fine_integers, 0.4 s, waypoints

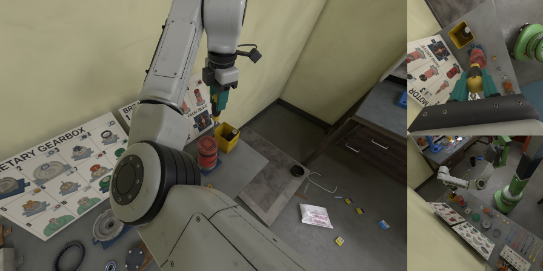R 873 106 354, 0 0 -100, -94 -33 0, 31. Base. Head -6 52. Camera 517 187 651, 61 -6 -79, -10 -99 0
87258,10610,35391,25615,-18148,-55,3096,0,0,0,-1040,9078

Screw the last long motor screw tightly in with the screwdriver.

87302,10545,34155,25436,-18398,-51,2149,-7,22,-1,-1044,9078
